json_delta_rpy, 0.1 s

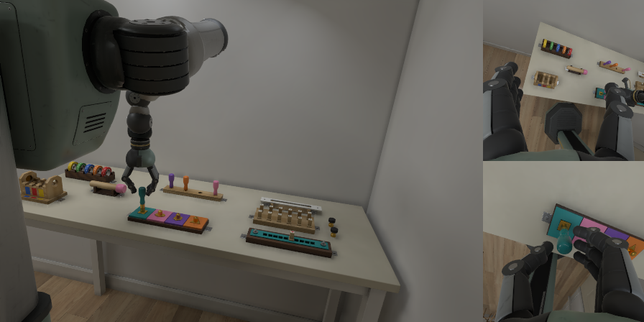R 436 -39 111, 1 0 -100, 33 -94 0, 31, tips 0 -25 145, 23 23 146, 0 24 147, -23 23 147. L 432 384 439, 62 -18 -77, 2 -97 25, 126, tips 0 76 145, 23 -74 147, 0 -74 147, -23 -74 147. Base. Camera -411 -427 520, 95 6 -30, 9 -99 9

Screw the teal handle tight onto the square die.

{"right": {"position": {"x": 0.6, "y": 0.0, "z": -0.9}, "rotation": {"roll": 0.2, "pitch": 0.1, "yaw": 11.8}}}
